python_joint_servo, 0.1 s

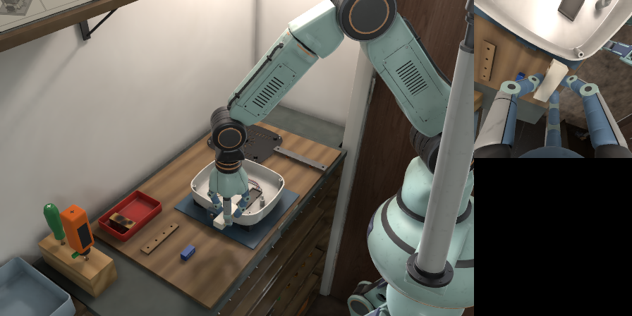R joints -37 27 110 -6 38 -139, 366 284 125, 0 1 -100, -100 1 0, 27, tips 0 -26 150, 16 11 150, -16 12 150. Torso joints 299. Base. Camera -89 901 892, 45 -65 -61, -82 -57 0
arm.servo_j([-0.644, 0.472, 1.911, -0.097, 0.667, -2.419])
arm.gripper.move(0.027)
arm.move_thumb(0.000, -0.026, 0.150)
arm.move_index(0.016, 0.011, 0.150)
arm.move_middle(-0.016, 0.012, 0.150)
torso.move(0.299)
base.move(0.000, 0.000, 0.000)

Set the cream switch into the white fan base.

arm.servo_j([-0.516, 0.420, 1.998, -0.089, 0.627, -2.551])
arm.gripper.move(0.012)
arm.move_thumb(0.000, -0.014, 0.146)
arm.move_index(0.011, 0.005, 0.148)
arm.move_middle(-0.010, 0.004, 0.147)
